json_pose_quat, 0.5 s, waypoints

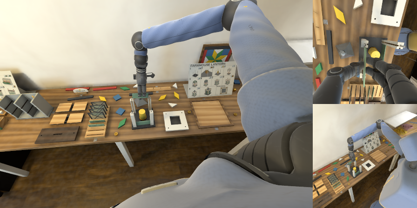R 761 -203 231, -4 10 -99, -96 28 7, 0, tips 0 -11 176, 15 10 178, -15 10 177. Base. Camera 129 -38 893, 58 -26 -77, -40 -91 0
{"arm": {"position": [0.761, -0.203, 0.231], "rotation": [0.011, -0.599, 0.799, 0.051], "gripper": 0.000, "thumb": [0.000, -0.011, 0.176], "index": [0.015, 0.010, 0.178], "middle": [-0.015, 0.010, 0.177]}, "base": [0.000, 0.000, 0.000]}

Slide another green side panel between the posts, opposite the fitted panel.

{"arm": {"position": [0.762, -0.204, 0.221], "rotation": [0.008, -0.596, 0.801, 0.050], "thumb": [0.000, 0.005, 0.168], "index": [0.015, -0.006, 0.171], "middle": [-0.015, -0.003, 0.171]}}
